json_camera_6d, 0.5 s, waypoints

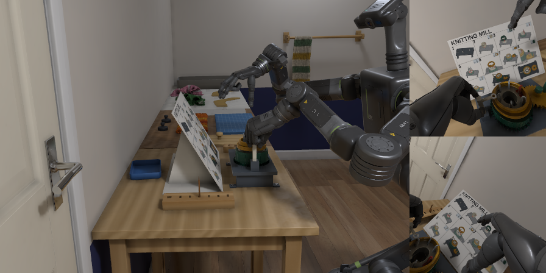R 115 -131 1369, -28 96 6, -89 -23 -39, 96, tips 15 -12 123, 24 106 124, 6 107 125, -10 40 66, -22 39 60. L 162 24 1231, -8 78 62, 100 5 6, 7, tips 15 -31 124, 16 -63 126, 7 -44 65, -9 -41 60, -22 -41 53. Base. Camera 498, -2 -96 -26
{"right": {"position": [0.115, -0.131, 1.369], "rotation": [0.363, 0.162, -0.917, -0.890, -0.231, -0.393], "gripper": 0.096, "thumb": [0.015, -0.012, 0.123], "index": [0.024, 0.106, 0.124], "middle": [0.006, 0.107, 0.125], "ring": [-0.010, 0.040, 0.066], "little": [-0.022, 0.039, 0.060]}, "left": {"position": [0.162, 0.024, 1.231], "rotation": [-0.014, -0.618, 0.786, 0.997, 0.054, 0.061], "gripper": 0.007, "thumb": [0.015, -0.031, 0.124], "index": [0.016, -0.063, 0.126], "middle": [0.007, -0.044, 0.065], "ring": [-0.009, -0.041, 0.060], "little": [-0.022, -0.041, 0.053]}, "base": [0.000, 0.000, 0.000]}

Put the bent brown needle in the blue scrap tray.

{"right": {"position": [0.115, -0.131, 1.370], "rotation": [0.363, 0.162, -0.917, -0.890, -0.231, -0.393], "gripper": 0.096, "thumb": [0.015, -0.012, 0.123], "index": [0.024, 0.106, 0.124], "middle": [0.006, 0.107, 0.125], "ring": [-0.010, 0.040, 0.065], "little": [-0.021, 0.039, 0.060]}, "left": {"position": [0.162, 0.010, 1.220], "rotation": [-0.009, -0.615, 0.788, 0.997, 0.050, 0.051], "gripper": 0.009, "thumb": [0.015, -0.030, 0.124], "index": [0.015, -0.063, 0.126], "middle": [0.006, -0.044, 0.071], "ring": [-0.009, -0.041, 0.064], "little": [-0.021, -0.039, 0.059]}, "base": [0.000, 0.000, 0.000]}
